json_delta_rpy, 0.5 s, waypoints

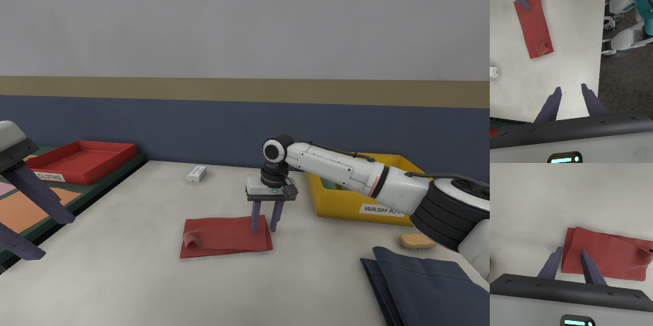R 553 -57 29, -1 9 -100, -13 99 9, 47. L 365 315 222, 15 -10 -98, -99 -1 -15, 51. Base. Head 0 29. Camera 161 0 462, 88 0 -48, 0 -100 0

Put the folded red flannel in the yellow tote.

{"right": {"position": {"x": 0.1, "y": 0.6, "z": -16.2}, "rotation": {"roll": 0.3, "pitch": 0.0, "yaw": -0.2}}, "left": {"position": {"x": 0.3, "y": 0.0, "z": -0.3}}, "head": {"pan": 0.2, "tilt": 0.0}}
